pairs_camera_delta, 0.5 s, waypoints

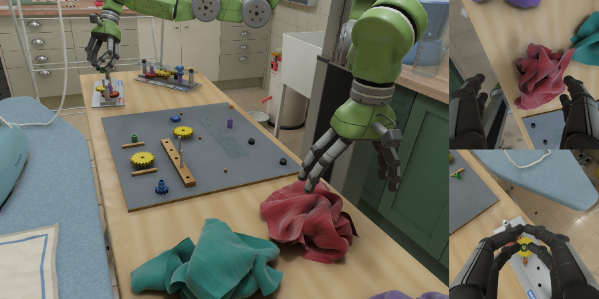R -416 -281 1133, -19 98 -9, -96 -17 21, 0, tips 18 -6 146, 18 7 146, -18 13 147, -18 -13 147. L 216 53 598, -4 87 49, -99 1 -10, 126, tips 18 74 147, 18 -74 147, -18 -74 147, -18 74 147. Base. Camera 454, 4 -87 -49

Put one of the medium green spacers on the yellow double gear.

R: position x=-1 y=+13 z=+8 rotation rx=+0.1 ry=+0.1 rz=+0.1 thumb thumb_x=+0 thumb_y=+1 thumb_z=-1 index index_x=+0 index_y=-2 index_z=-1 middle middle_x=+0 middle_y=-7 middle_z=-2 ring ring_x=+0 ring_y=+7 ring_z=-2 | L: position x=+0 y=+0 z=+0 | base forward=+0 left=+0 turn_left=+0.0
